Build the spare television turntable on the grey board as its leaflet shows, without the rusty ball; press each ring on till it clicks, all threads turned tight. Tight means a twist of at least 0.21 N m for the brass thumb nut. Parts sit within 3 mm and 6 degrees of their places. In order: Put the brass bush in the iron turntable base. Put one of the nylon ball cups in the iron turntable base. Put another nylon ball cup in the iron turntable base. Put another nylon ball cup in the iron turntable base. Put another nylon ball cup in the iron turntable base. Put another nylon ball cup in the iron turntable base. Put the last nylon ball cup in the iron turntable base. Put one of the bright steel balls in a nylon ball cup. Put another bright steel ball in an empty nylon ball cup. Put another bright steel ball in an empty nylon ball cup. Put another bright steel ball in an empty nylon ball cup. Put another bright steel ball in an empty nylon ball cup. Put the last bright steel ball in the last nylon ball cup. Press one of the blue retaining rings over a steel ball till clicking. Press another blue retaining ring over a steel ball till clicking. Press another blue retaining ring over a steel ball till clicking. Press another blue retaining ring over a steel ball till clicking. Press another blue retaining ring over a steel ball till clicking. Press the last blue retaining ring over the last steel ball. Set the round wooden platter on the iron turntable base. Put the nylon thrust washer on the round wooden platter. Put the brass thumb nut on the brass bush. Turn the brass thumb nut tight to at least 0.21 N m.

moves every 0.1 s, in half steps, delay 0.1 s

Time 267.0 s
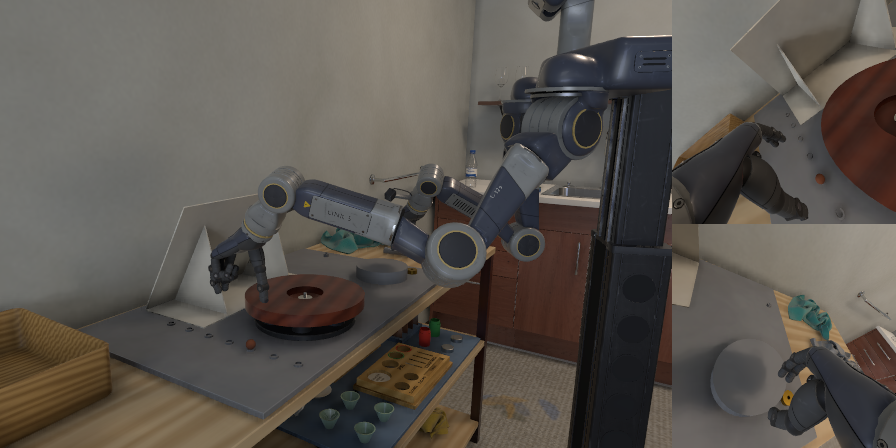C512 R550589597499600499471501596045t515517624i523577625m506577625r490540566l478539559e626576560 L455580474500600500585500447093t515507624i524399626m506399625r490460566l478461560e546552440

R548544552501526497500e511484412
R533552538502518499500e508484434
R519550521502510499500
R511538509
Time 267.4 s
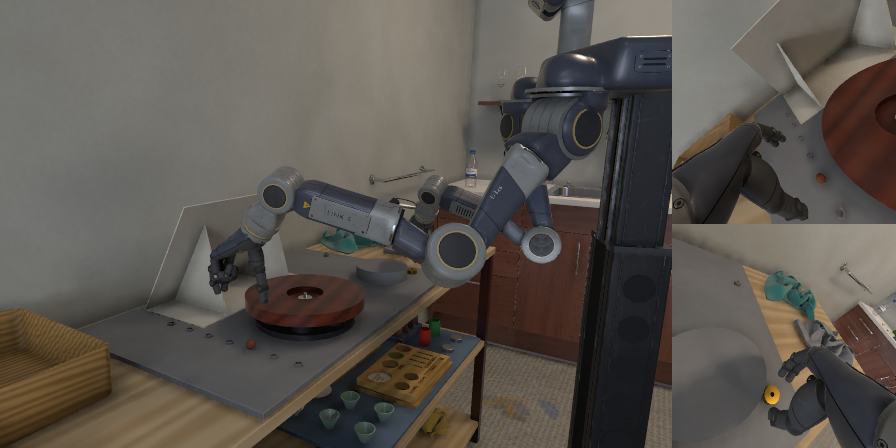C512 R557599605500600499485501599045t515517624i523577625m506577625r490540566l478539559e628573545 L454580474500600500585500447093t515507624i524399626m506399625r490460566l478461560e546552440

R505520503502502499500
hold
hold
hold
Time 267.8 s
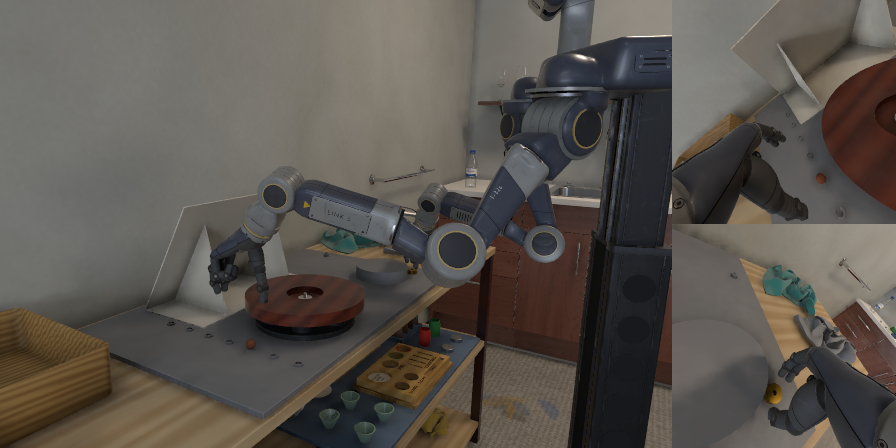C512 R557602605501600500486500599045t515517624i523577625m506577625r490540566l478539559e628572544 L454580474500600500585500447093t515507624i524399626m506399625r490460566l478461560e546552440

hold
R503512501
R501524502501498502500t500504500i500496500m500496500
R501524502t500511500i500489500m500489500
R503520501t501505500i500499500m500498500r500500499
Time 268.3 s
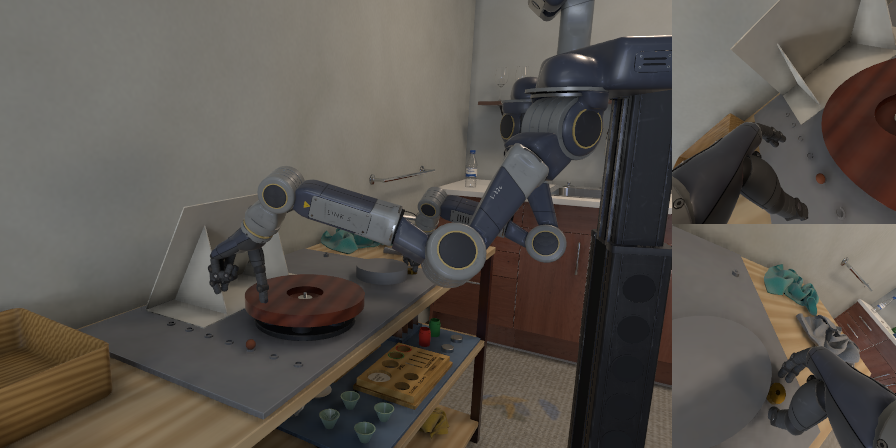C512 R557605605500600500485500599040t515519624i523574625m506574625r490540566l478539559e629572542 L454580474500600500585500447093t515507624i524399626m506399625r490460566l478461560e546552440

Rt500501500i500498500m500498500r500499500
Rt500503500i500496500m500496500r500499500
Rt500503500i500495500r500500501
Rt500504500i500496500
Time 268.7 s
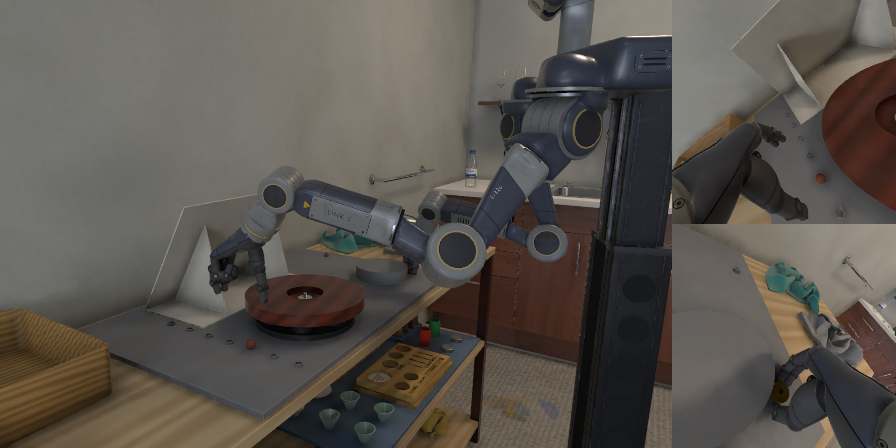C512 R557607605500600500485500599027t515525624i523567625m506567626r490540566l478539559e629571541 L454580474500600500585500447093t515507624i524399626m506399625r490460566l478461560e546552440

Ri500499499m500499499r500501499
Rt501505499i500498500m500498499r500500497l501500498
hold
Rt501506499i500496500m500496499r500500497l501500497
R502502499t500506499i500496499m500495499r500500497
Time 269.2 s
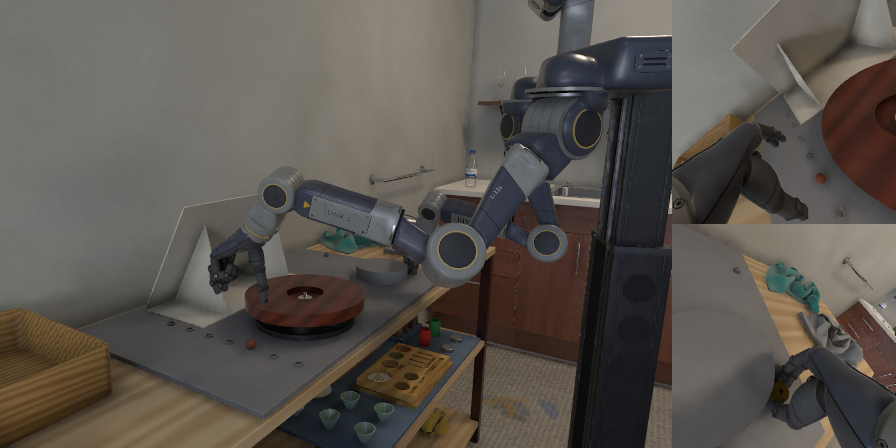C512 R557607605500600500485500599026t515526624i524567626m506567625r490540564l479539557e629571541 L454580474500600500585500447093t515507624i524399626m506399625r490460566l478461560e546552440

Rt500507499i499496499r500500497l500500498
Rr500500497l500500498
Ri499496499l500501498
Rr500501498
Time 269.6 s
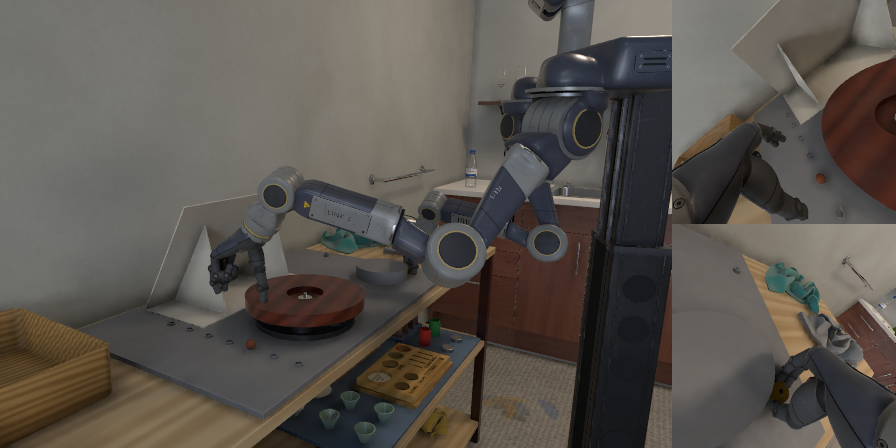C512 R557607605500600500485500599025t515527624i523566626m506567626r490540560l479539554e629571541 L454580474500600500585500447093t515507624i524399626m506399625r490460566l478461560e546552440

Ri500496499l500501499
R500486500t500505499i500497499m500497499r500501499
R499458498r500501500
R492426488500488500500t500504499l500500501
R472406467498470501500r500500501
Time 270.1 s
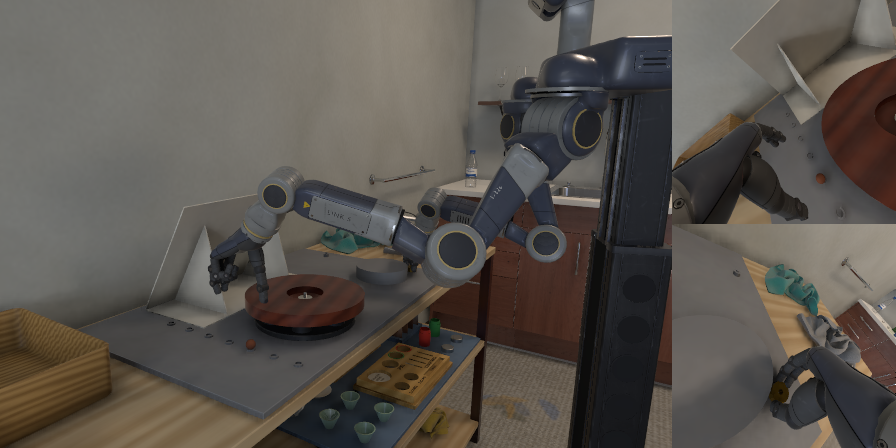C512 R557601605500600500484500599025t515526625i524566625m506567626r490541559l478541553e629573545 L454580474500600500585500447093t515507624i524399626m506399625r490460566l478461560e546552440

R457414447498454501500t500505499e483520590
R446442431500442500500t500507498m500497499
R440468425500436500500t500509498i499496499m500496499r500501499l501500499
R439486421500434500500
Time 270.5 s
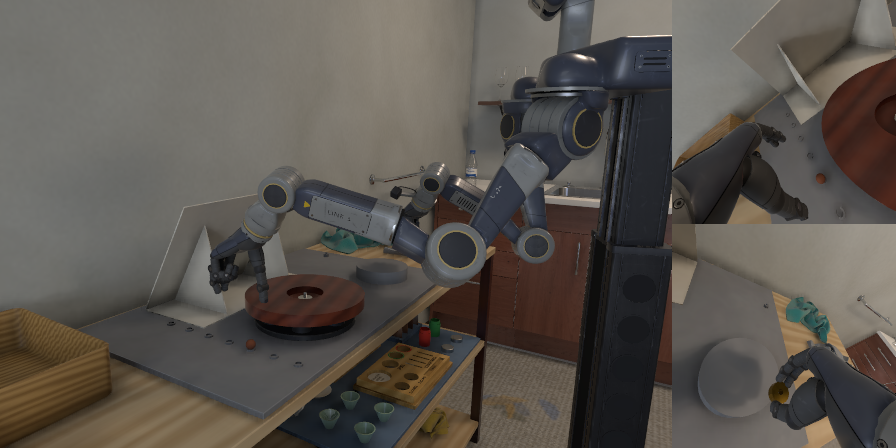C512 R546585592500600500450500586025t515526624i524566625m506566625r490541560l478541554e625576565 L454580474500600500585500447093t515507624i524399626m506399625r490460566l478461560e546552440

R437496422500434500500t501509498r500501498l500501498e464494609
R437500422498434501500r499501498e451486608
R437500422498434501500m500495498r499501498e443480590
R437498422498434501500l500500499e435476572
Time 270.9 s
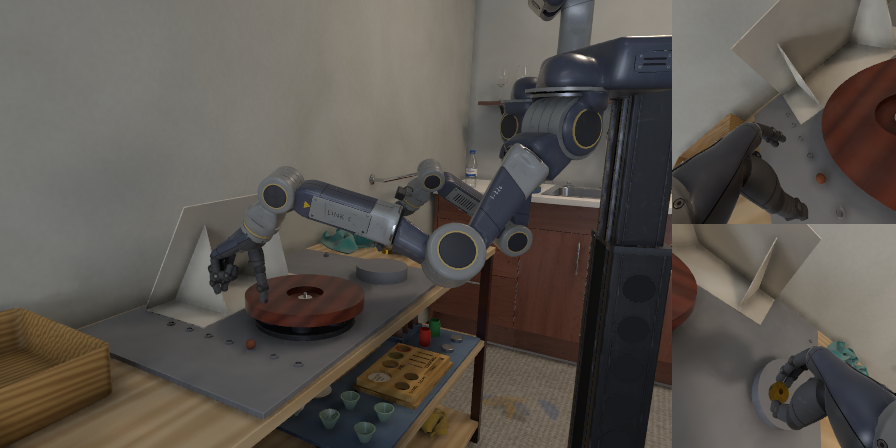C512 R534584577500600501418500557025t515526624i523566625m506566626r490542558l478541552e619575582 L454580474500600500585500447093t515507624i524399626m506399625r490460566l478461560e546552440

R434498420498434501500e429470561
R434498420496434501500r500500499e426466551
R437496422496434501500e423462542
R437496422499436503500e420458532
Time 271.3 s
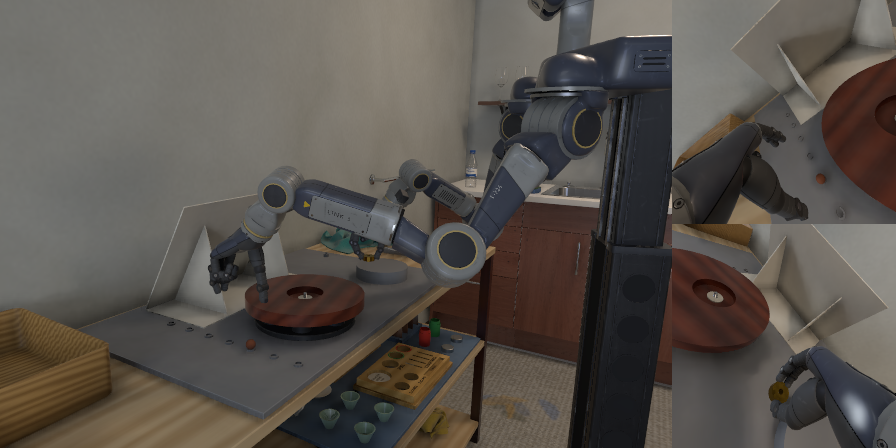C512 R520585560501600501401501511025t515526624i523566625m506566625r490543556l478541551e603569596 L454580474500600500585500447093t515507624i524399626m506399625r490460566l478461560e546552440

R435498422499436503500e416454521
R435498422496434501500e415450511
R434498420496434501500e413446499
R434496420497434503500
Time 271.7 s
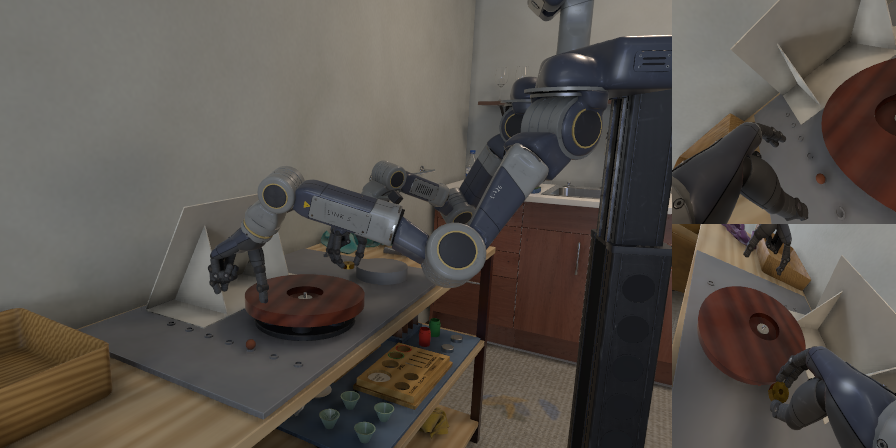C512 R506585543502600501407502462025t515526624i523566625m506566625r490543556l478541551e585558601 L454580474500600500585500447093t515507624i524399626m506399625r490460566l478461560e546552440

R437496424497438503500
R439496429497442503500
R445498434497446503500
R452498442496452501500
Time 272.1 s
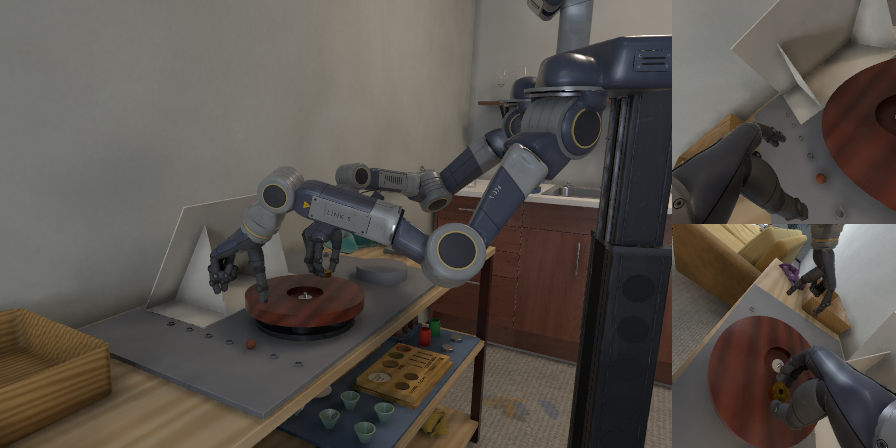C512 R492585526501600502435502424025t515526624i523566625m506566625r490543556l478541551e566546594 L454580474500600500585500447093t515507624i524399626m506399625r490460566l478461560e547552440

R462498455496462501500
R475498468499474503500
R486498482499484503500
R496500493
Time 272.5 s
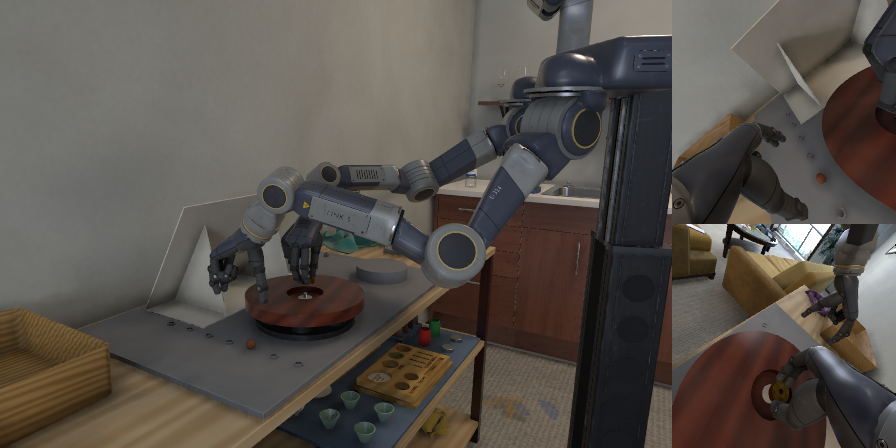C512 R483585516501600501460501408025t515526624i523566625m506566625r490543556l478541551e556538582 L454580474500600500585500447093t515507624i524399626m506399625r490460566l478461560e547552440

hold
hold
hold
hold
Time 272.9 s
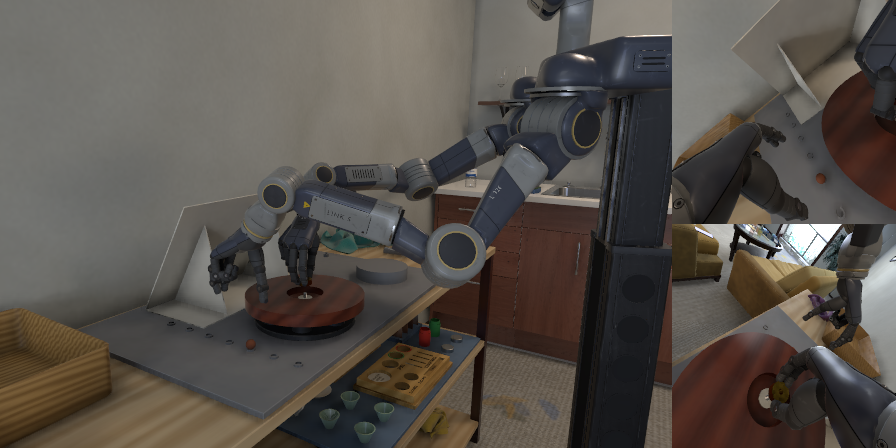C512 R482585515500600500463501407025t515526624i523566625m506566625r490543556l478541551e555537580 L454580474500600500585500447093t515507624i524399626m506399625r490460566l478461560e547552440

R503508503
R504516505
R503516503
R503510501
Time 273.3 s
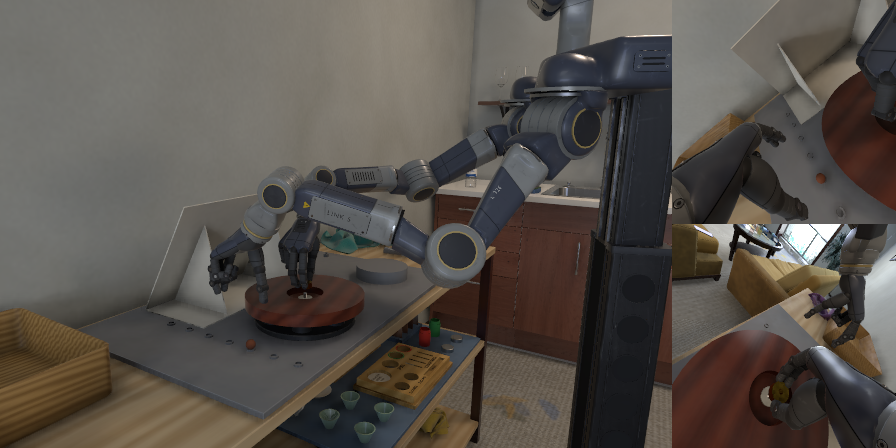C512 R482588515500600500463501407025t515526624i523566625m506566625r490543556l478541551e556538579 L454580474500600500585500447093t515507624i524399626m506399625r490460566l478461560e547552440

R504506501
R505502503
R503500503
hold
